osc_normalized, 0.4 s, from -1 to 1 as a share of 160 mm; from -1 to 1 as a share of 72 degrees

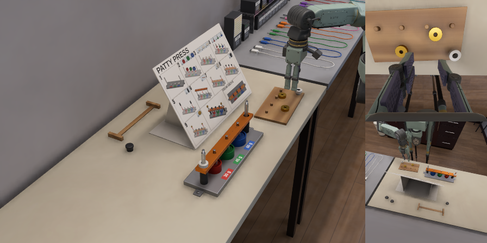R 507 -44 957, 0 1 -100, 0 -100 -1, 42. Base. Camera 112 1349 1756, 44 -70 -56, -86 -51 -4

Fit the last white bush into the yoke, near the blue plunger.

[-0.020, -0.367, -0.154, 0.000, 0.000, 0.000, 0.30, 0.000, 0.000, 0.000]
